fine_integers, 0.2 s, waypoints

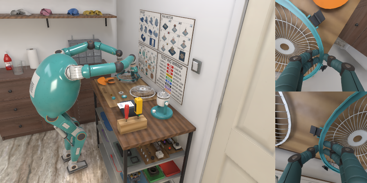R 695 -145 62, 21 -5 -98, -15 99 -8, 7, tips 0 -12 145, 12 13 146, -12 12 147. L 660 87 64, 18 12 -98, -16 98 9, 6, tips 0 13 145, 12 -12 146, -12 -10 147. Base. Camera -356 -1620 821, 53 72 -44, 82 -58 3
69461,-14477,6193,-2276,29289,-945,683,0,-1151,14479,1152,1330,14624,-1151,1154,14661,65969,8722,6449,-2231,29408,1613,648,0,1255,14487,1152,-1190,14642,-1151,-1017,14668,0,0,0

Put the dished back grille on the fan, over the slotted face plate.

69539,-14561,7094,-2260,29249,-959,0,0,-80,13978,1152,447,14294,-1152,-24,14218,65972,8725,7350,-2298,29362,1648,0,0,245,14039,1151,-258,14300,-1151,6,14275,-3,-18,-1
